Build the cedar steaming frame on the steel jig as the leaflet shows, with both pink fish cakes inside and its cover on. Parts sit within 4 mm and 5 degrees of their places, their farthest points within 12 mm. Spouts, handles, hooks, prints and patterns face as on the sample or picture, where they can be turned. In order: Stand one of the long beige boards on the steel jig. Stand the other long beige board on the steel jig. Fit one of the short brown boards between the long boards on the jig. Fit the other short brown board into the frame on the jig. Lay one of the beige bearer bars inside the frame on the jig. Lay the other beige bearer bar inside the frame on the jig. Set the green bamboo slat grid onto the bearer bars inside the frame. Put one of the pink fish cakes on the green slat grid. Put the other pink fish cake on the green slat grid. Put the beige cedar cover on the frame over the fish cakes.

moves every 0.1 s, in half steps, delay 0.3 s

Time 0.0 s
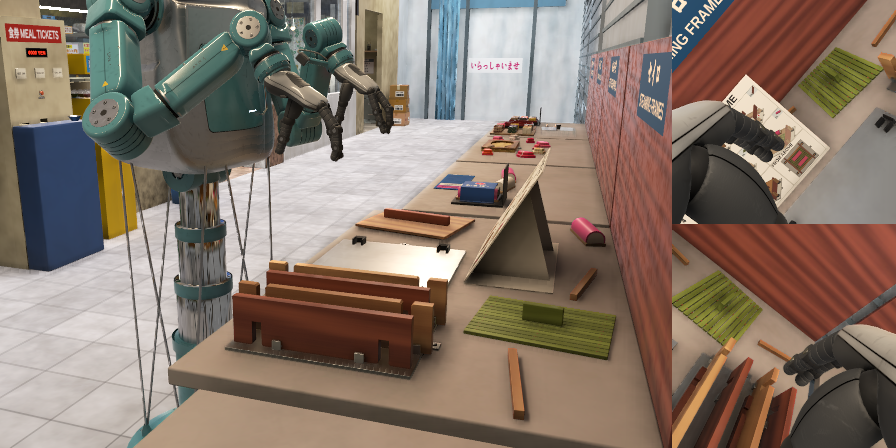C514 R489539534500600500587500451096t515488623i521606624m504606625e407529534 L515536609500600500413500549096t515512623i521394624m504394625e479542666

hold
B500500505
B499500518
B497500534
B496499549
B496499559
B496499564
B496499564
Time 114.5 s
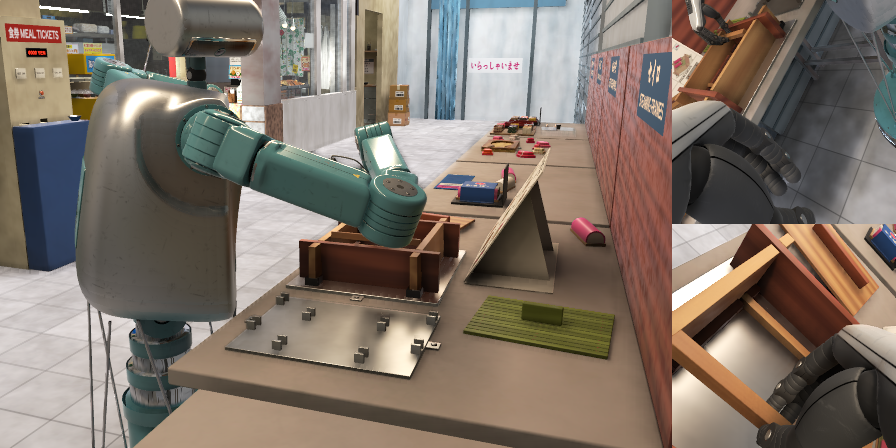C514 R522594585495599484534517592009t515535624i520558625m504559625e522560500 L425578698498600504435495576022t515472624i521435625m504435626e357513678

R500532500
R501520502
R502510506
R502508506
R502508506503500500500
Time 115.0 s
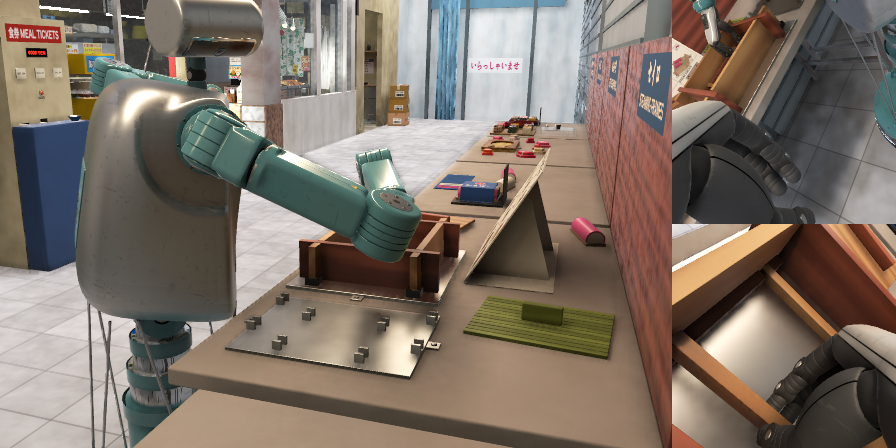C514 R522606585494598482534519592009t515535624i520558625m504559625e520565500 L425578698498600504435495576022t515472624i521435625m504435626e357513678

R502506499515500496500
R498506491527500491500
R497504493521500494500
hold
hold
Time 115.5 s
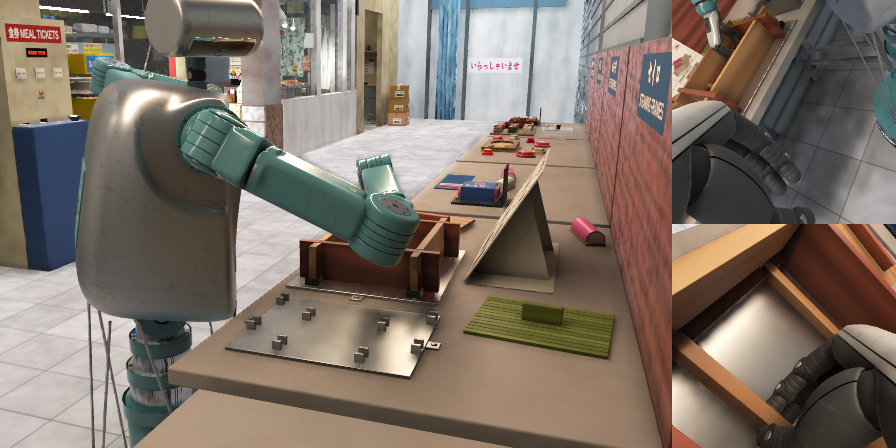C514 R523608586496599489534512593009t515534624i520557625m504558625e518567495 L425578698498600504435495576022t515472624i521435625m504435626e357513678

Rt502514496i500491497m500496498
R499500498t501505499i500497499m500499499
R500498500t500499500i500501500m500501500
R500494500t500499500i500501500m500501500
R500480500t500498500i500502500m500502500e508484501
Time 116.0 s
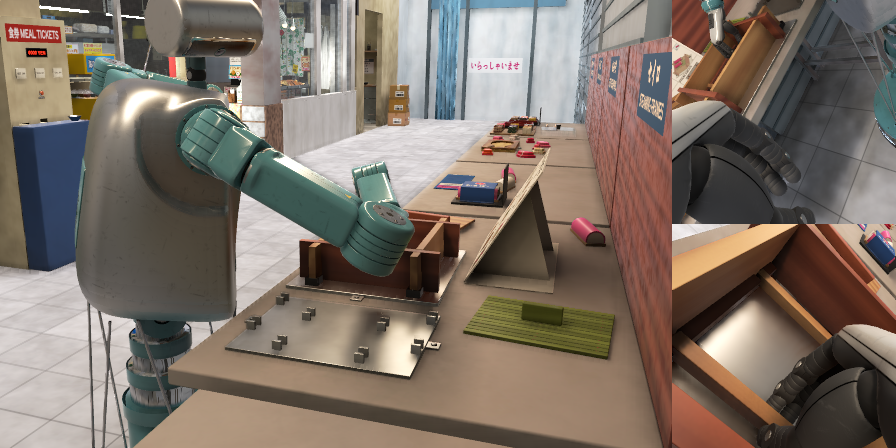C514 R523608585498600495534505594009t515534624i521558625m504558625e517568493 L425578698498600504435495576022t515472624i521435625m504435626e357513678

R500460500t500498500i500502500m500502500
R500434500t500496500i500504500m500504500
R505418496500502500500t500498500m500503500
R525424477t500495500i500507500m500506500
R550442454502502499500
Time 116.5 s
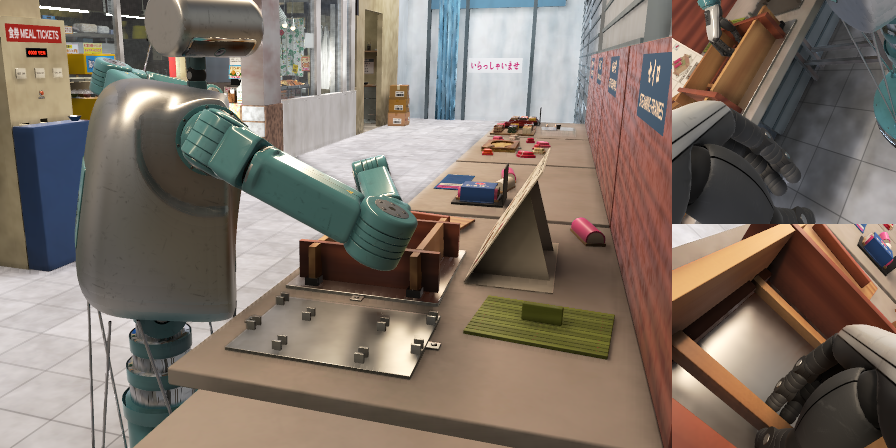C514 R523602585498600495534506594015t515531624i521561625m504561625e519563493 L425578698498600504435495576022t515472624i521435625m504435626e357513678

R568462437502504499500
R576476431502504499500t501499500
R577486430502504499500
R579492429
R579496429502504499500
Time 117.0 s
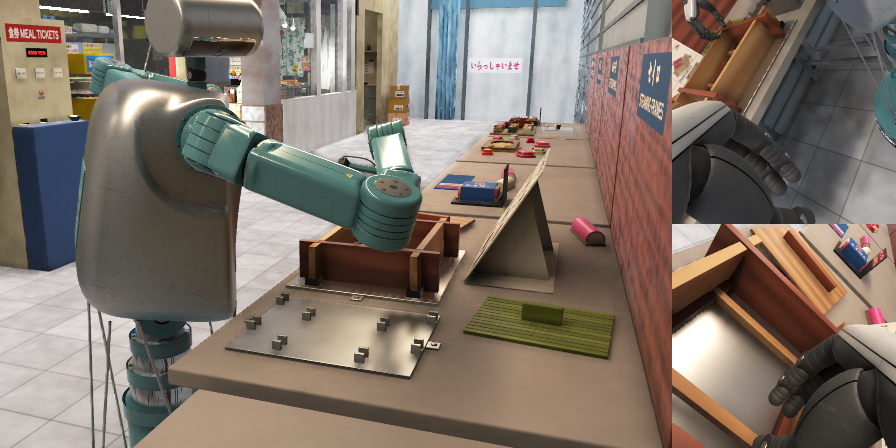C514 R534586575498600496537505593027t514526624i521568625m504568625e518555483 L425578698498600504435495576022t515472624i521435625m504435626e357513678

R579498429
R577502430500504500500
R577504430502504499500
R577508430502504499500
R579510429502504499500e498490494
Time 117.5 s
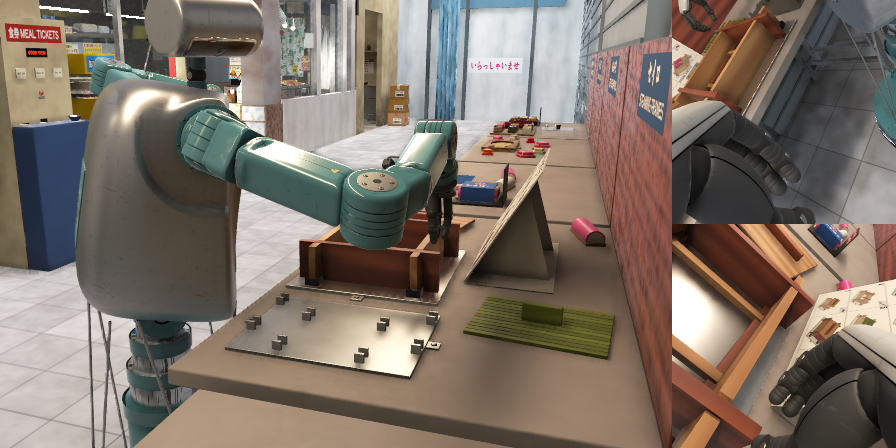C514 R555584556499600497539503592028t515525624i521568625m504568625e513551473 L425578698498600504435495576022t515472624i521435625m504435626e357513678

R577514430
R577516430500504497500
R576522431502504499500
R572530434502504499500
R564538443
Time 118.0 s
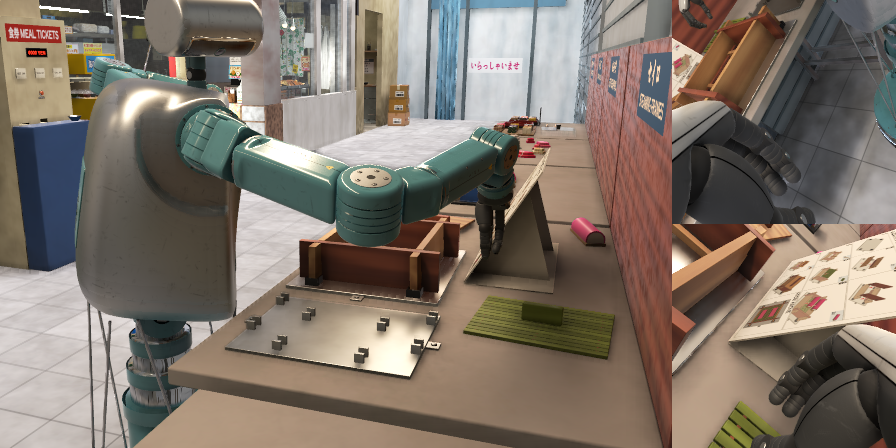C514 R576587537499600499542501591028t515525624i521568625m504568625e513550473 L425578698498600504435495576022t515472624i521435625m504435626e357513678

R550544454499502498500
R530542473
R512534490
R503518497
R500506500
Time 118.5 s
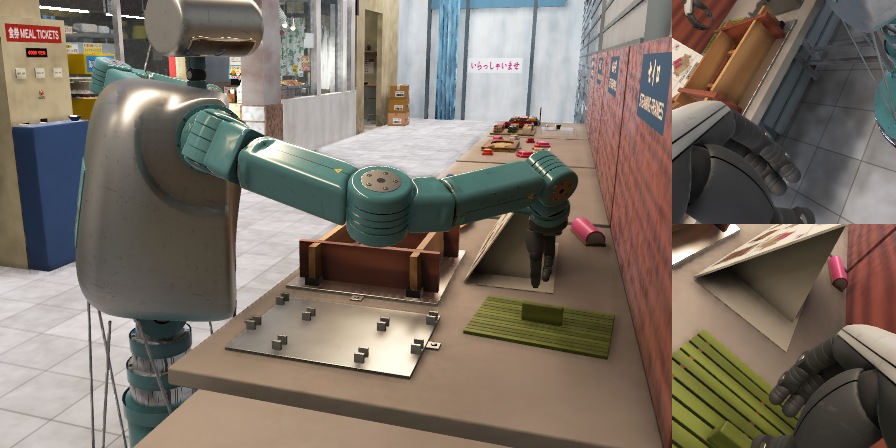C514 R593596522499600501545500590028t515525624i521568625m504568625e517553480 L425578698498600504435495576022t515472624i521435625m504435626e357513678

hold
hold
R497512500
R497526500
R498534501
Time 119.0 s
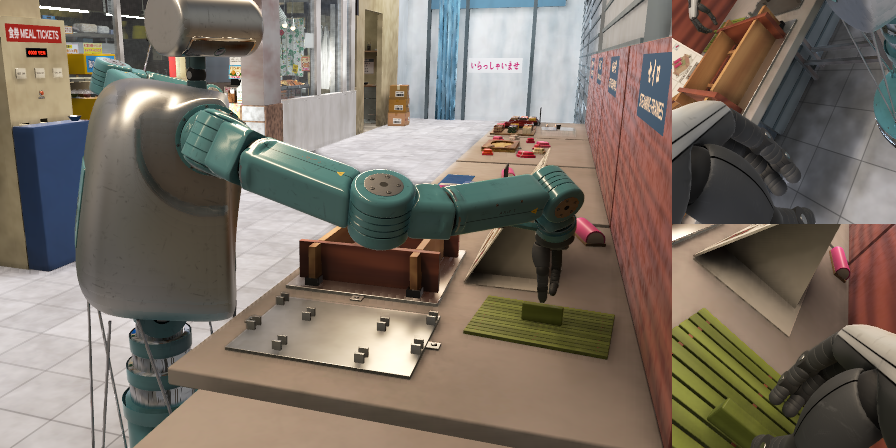C514 R593600521500600500545500589028t515525624i521568625m504568625e517553480 L425578698498600504435495576022t515472624i521435625m504435626e357513678

R498536501t500502500i500497500m500498500
R500530500t500504500i500495500m500495500
R502518499i500495500
R500508500t500503500i500495500m500495500
Rt500503500i500495500m500495500
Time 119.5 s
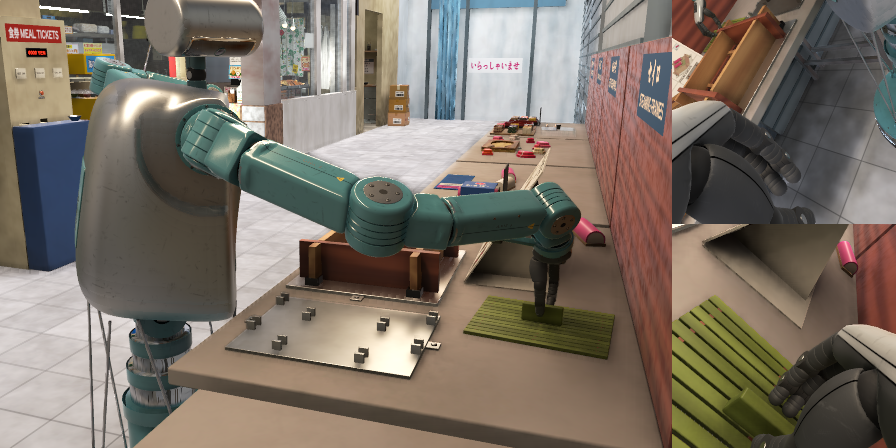C514 R593607521500600500545500589025t515526624i521567625m504567625e516556481 L425578698498600504435495576022t515472624i521435625m504435626e357513678

Rt500503500i500494500m500495500
Rt500503500i500494500m500495500
Rt500503500m499500500
R500502500t500503500i500499499m500501500
Rt500503499i500496498m500498499
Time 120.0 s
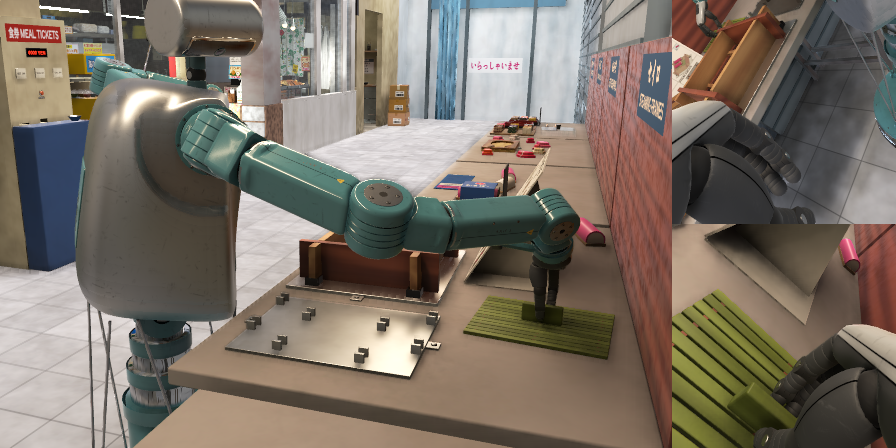C514 R593609521500600500545500589011t516532624i521558626m504558625e516557482 L425578698498600504435495576022t515472624i521435625m504435626e357513678

Rt501511496i500491496m500495498
R500500500t502519493i499486495m500492497
Rt502520492i499485494
R500498500
R500488500
R497474497t502519493
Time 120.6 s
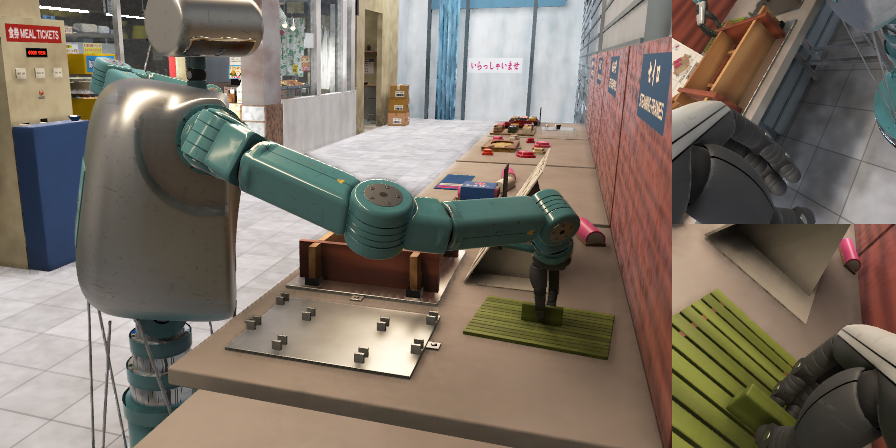C514 R593609521500600500545500589007t516534623i521555625m504556625e516557482 L425578698498600504435495576022t515472624i521435625m504435626e357513678

R483452488500494500500
R464432481500488500500e482468453
R446422482500478500500
R437422489500468500500
R435428506500464500500t502518494i499487495
R435434519501462502500
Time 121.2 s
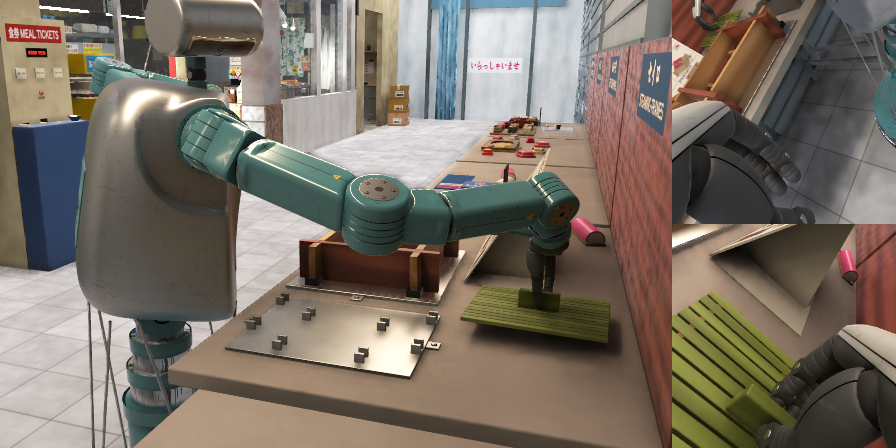C514 R588597518500600500539500592007t516534623i521555625m504556625e513552473 L425578698498600504435495576022t515472624i521435625m504435626e357513678

R435440534501460502500
R435446547501460502500
R438452557501462502500t501517494i498488495
R441460563500462500500
R443466569500462500500
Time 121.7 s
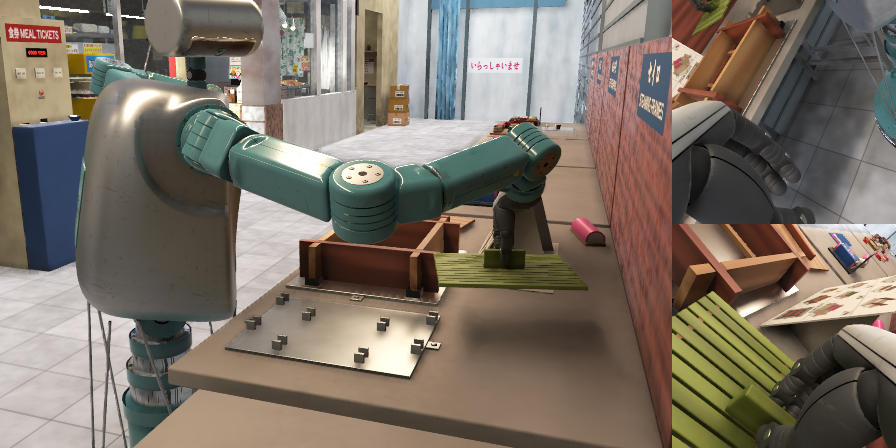C514 R570580523501600500506500600007t516534624i522555625m504556625e511547468 L425578698498600504435495576022t515472624i521435625m504435626e357513678

R447472574500462503500
R450476579500462503500e531498547
R452482580500460500500e532498552
R453484582500460500500e532500559
R454490583501462502500e531502567
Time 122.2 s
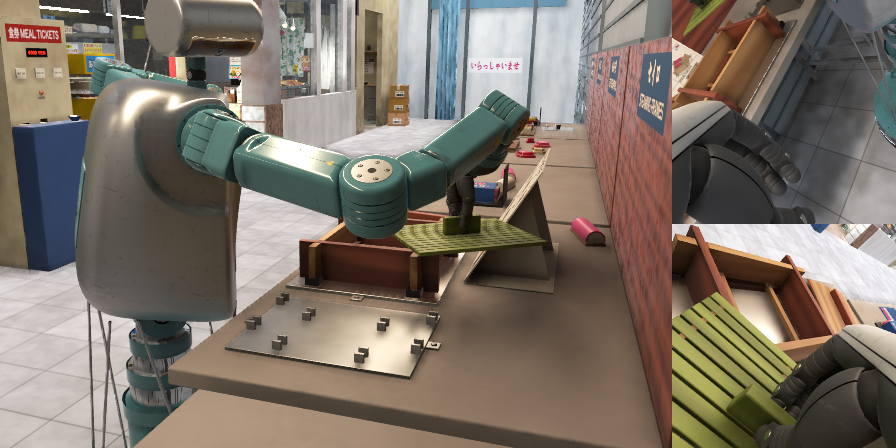C514 R555571541500600500471500596007t515534624i520555625m504556625e517547477 L425578698498600504435495576022t515472624i521435625m504435626e357513678

R458492585501464502500
R458496585500462500500
R460500587500462500500
R462504587500462500500
R464510586500462500500
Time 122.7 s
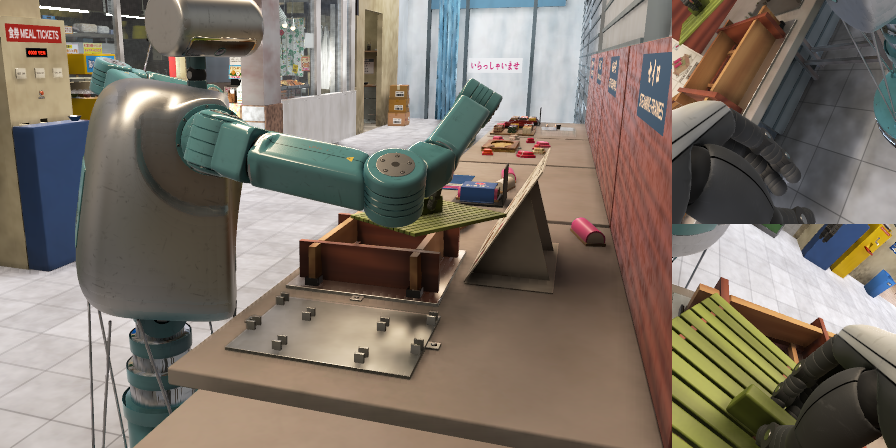C514 R543568563500600500439500579007t515534624i520555625m504556625e525547496 L425578698498600505435495576022t515472624i521435625m504435626e357513678

R464514586500462500500
R465520587502464499500
R468528585503466500500e495496589
R472542574500470500500
R478552559500478500500e488504561
